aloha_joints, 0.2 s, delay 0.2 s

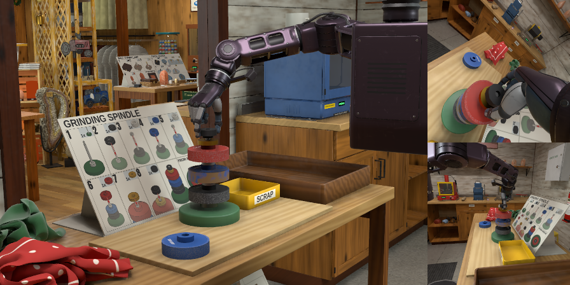R joints 105 42 -115 81 134 -55 -58, 543 -132 1088, 0 -1 -100, 18 98 -1, 37, tips 13 6 104, 13 73 106, 5 37 62, -9 34 55, -18 32 49. Torso joints 754. Base. Camera -282 1151 1325, 53 -83 -17, -85 -53 -2
[1.829, 0.732, -1.999, 1.408, 2.344, -0.952, -1.010, 0.46, 0.013, 0.006, 0.104, 0.013, 0.073, 0.106, 0.005, 0.037, 0.062, -0.009, 0.034, 0.055, -0.018, 0.032, 0.049, 0.754, 0.000, 0.000, 0.000]

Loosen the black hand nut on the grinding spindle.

[2.218, 0.626, -2.560, 1.771, 1.966, -0.332, 0.124, 0.45, 0.013, 0.005, 0.104, 0.013, 0.073, 0.106, 0.005, 0.037, 0.062, -0.009, 0.034, 0.055, -0.018, 0.033, 0.050, 0.755, 0.000, 0.000, 0.000]
